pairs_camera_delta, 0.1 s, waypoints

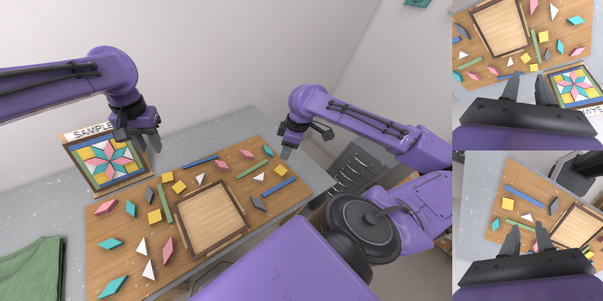R 209 5 596, 0 64 77, -41 70 -58, 33. L -213 -11 477, 0 64 77, -100 0 0, 34. Base. Camera 719, 0 -64 -77

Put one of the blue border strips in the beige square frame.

R: position x=+20 y=+53 z=+63 rotation rx=+0.3 ry=-13.3 rz=-16.1 | L: position x=-8 y=+27 z=+31 rotation rx=-0.1 ry=+13.2 rz=+16.0 | base forward=+0 left=+0 turn_left=+0.0
